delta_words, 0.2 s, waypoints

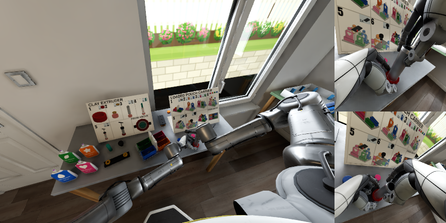R 206 640 420, 0 100 0, 37 0 93, 34, tips 15 26 134, 26 75 135, 7 76 135, -11 44 69. L 202 727 420, 82 57 -3, -3 0 -100, 26, tips 14 -20 134, 16 -75 136, 7 -48 68, -11 -47 60. Camera 744, 0 69 72, 100 0 0

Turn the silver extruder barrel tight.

R right 1 near 1 ccw 26 tipleft 1 close 1t500500500m500500500r500500502 L right 0 close 15t503481497i503520495m500500500r500500500
